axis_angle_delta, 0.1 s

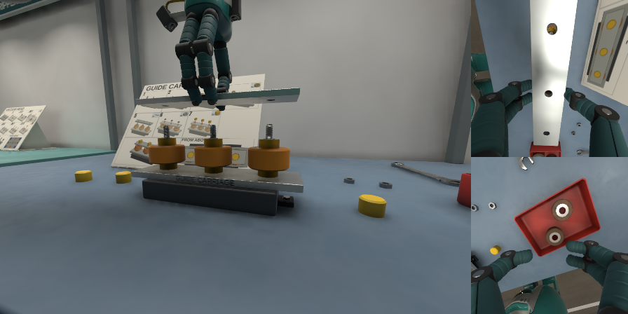R 425 -289 152, -1 -1 -100, -34 -94 1, 46, tips 0 -32 129, 12 31 131, -12 31 131. L 427 130 154, 0 -1 -100, 100 0 0, 44, tips 0 29 145, 12 -31 146, -12 -31 146. Base. Camera 183 26 101, 95 27 -14, 27 -96 0

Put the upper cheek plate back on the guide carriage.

right position: 0.0 0.0 0.0; gripper: 4.7; thumb: 0.0 0.0 0.0; index: 0.0 0.0 0.0; middle: 0.0 0.1 0.0
left position: -0.2 0.2 -0.8; rotation: 0.57 0.82 -0.04 0.2; gripper: 2.9; thumb: 0.0 -2.6 -1.0; index: 0.0 2.2 -0.6; middle: 0.0 2.2 -0.6
